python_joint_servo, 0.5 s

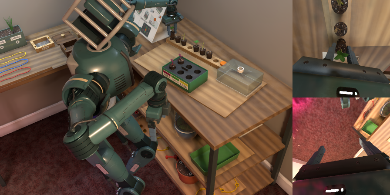R joints 126 60 -100 122 -64 98 -118, 344 -234 301, 0 0 -100, 0 100 0, 110. L joints 86 112 -103 66 -81 75 -93, 136 750 82, 1 0 -100, -71 -70 0, 34. Torso joints 387. Base. Camera 617 -1012 1191, -27 69 -67, 95 31 -7
right.servo_j([2.192, 1.051, -1.754, 2.136, -1.121, 1.711, -2.053])
right.gripper.move(0.110)
left.servo_j([1.495, 1.953, -1.800, 1.151, -1.411, 1.309, -1.620])
left.gripper.move(0.034)
torso.move(0.387)
base.move(0.000, 0.000, 0.000)

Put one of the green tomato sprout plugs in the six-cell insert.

left.servo_j([1.446, 2.071, -1.491, 1.456, -1.500, 1.545, -1.596])
left.gripper.move(0.032)
